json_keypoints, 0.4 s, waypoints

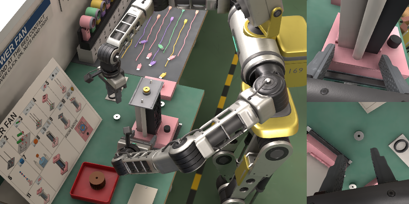R 522 -76 136, 0 0 -100, 57 -82 0, 41. L 426 64 60, -34 -84 -42, -93 38 0, 73. Base. Camera 413 1163 1459, -2 -67 -74, -100 7 -4
{"right": {"points": [521.4, -75.4, 256.0, 504.0, -50.6, 135.9, 539.1, -100.6, 136.1]}, "left": {"points": [467.3, 164.9, 110.2, 383.2, 81.5, 60.2, 468.8, 46.4, 60.3]}, "base": [0.0, 0.0, 0.000]}

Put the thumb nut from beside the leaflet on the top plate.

{"right": {"points": [523.7, -77.5, 158.9, 500.2, -58.0, 38.9, 547.4, -96.6, 38.9]}, "left": {"points": [466.8, 165.1, 108.8, 382.9, 82.1, 57.9, 468.4, 46.9, 58.1]}}
